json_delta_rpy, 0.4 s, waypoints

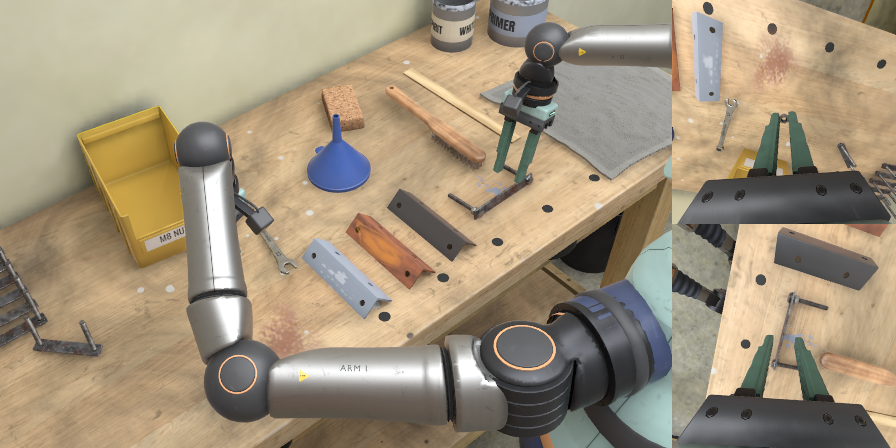R 509 -61 65, -9 21 -97, 90 43 1, 31. L 434 454 129, 1 0 -100, -58 82 -1, 12. Camera -306 560 959, 66 -24 -71, -38 -92 -4

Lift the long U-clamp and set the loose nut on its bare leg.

{"right": {"position": {"x": 3.3, "y": -7.3, "z": -13.9}, "rotation": {"roll": -14.2, "pitch": -0.4, "yaw": -8.7}, "grip": 0.43}, "left": {"position": {"x": 0.1, "y": 0.1, "z": -0.1}, "grip": 0.00}}
